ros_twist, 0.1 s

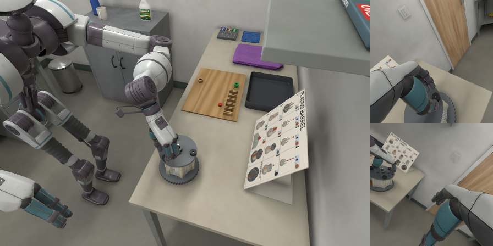R 515 -496 340, 0 0 -100, 100 0 0, 119, tips 21 -14 152, 30 130 154, 6 130 155. L 703 -159 177, -1 -1 -100, -88 47 1, 32, tips 21 -32 153, 34 -84 154, 9 -84 154. Base. Camera 915 -585 844, -20 65 -73, 96 27 -2

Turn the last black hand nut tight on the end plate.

right_twist: {linear: {x: 0.000, y: 0.000, z: 0.000}, angular: {x: 0.00, y: 0.00, z: 0.00}}
right_gripper: {position: 0.119}
right_thumb: {thumb_x: 0.000, thumb_y: 0.000, thumb_z: 0.000}
right_index: {index_x: 0.000, index_y: 0.000, index_z: 0.000}
right_middle: {middle_x: 0.000, middle_y: 0.000, middle_z: 0.000}
left_twist: {linear: {x: -0.004, y: 0.009, z: -0.088}, angular: {x: 0.02, y: 0.06, z: 0.22}}
left_gripper: {position: 0.031}
left_thumb: {thumb_x: 0.000, thumb_y: 0.000, thumb_z: 0.000}
left_index: {index_x: 0.000, index_y: 0.000, index_z: 0.000}
left_middle: {middle_x: 0.000, middle_y: 0.000, middle_z: 0.000}
cmd_vel: {linear: {x: 0.000, y: 0.000}, angular: {z: 0.00}}
